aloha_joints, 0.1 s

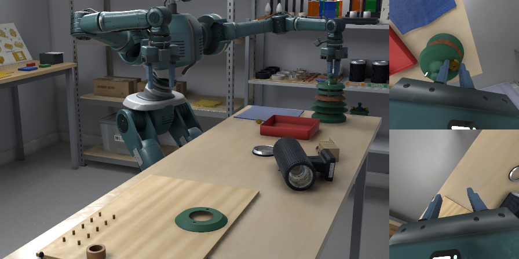R joints 134 67 -125 92 -74 95 -140, 442 -418 1005, 0 0 -100, 32 95 0, 60. L joints 106 61 -106 70 98 -90 -7, 513 468 931, 1 0 -100, 26 97 0, 24. Torso joints 316. Base. Camera 1707 -1483 1311, -70 67 -27, 69 72 -1
[1.852, 1.065, -1.853, 1.224, 1.711, -1.575, -0.121, 0.22, 2.332, 1.167, -2.176, 1.611, -1.292, 1.666, -2.449, 0.55, 0.316, 0.000, 0.000, 0.000]

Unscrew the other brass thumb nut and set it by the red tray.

[1.863, 1.063, -1.875, 1.221, 1.726, -1.561, 0.386, 0.12, 2.330, 1.167, -2.176, 1.611, -1.293, 1.664, -2.449, 0.55, 0.317, 0.000, 0.000, 0.000]
